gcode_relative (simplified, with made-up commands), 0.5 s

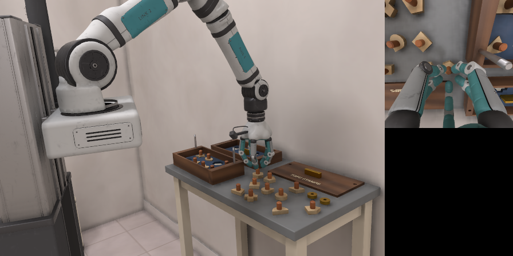R 558 206 53, -1 0 -100, 57 82 -1, 27, tips 0 -22 147, 21 -7 146, 13 17 147, -12 17 146, -20 -7 147. Base. Camera 136 -840 463, 19 95 -24, 97 -21 -8

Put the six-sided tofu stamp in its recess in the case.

G91 G1 X-0.9 Y-0.6 Z-7.3 A0.0 B0.0 C0.0 S23.2
M100 (thumb) 0.0 4.5 0.0
M100 (index) -1.9 1.1 0.0
M100 (middle) -2.6 -3.6 0.0
M100 (ring) 1.6 -3.1 0.1
M100 (little) 2.8 2.0 0.1
